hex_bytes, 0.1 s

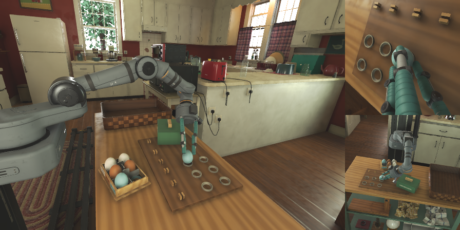R 75 377 596, 1 69 -72, -99 11 9, 35. Base. Camera 434, 1 35 94, 100 -4 0

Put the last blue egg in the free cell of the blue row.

8A38827FF7D97307E7C2F800800800
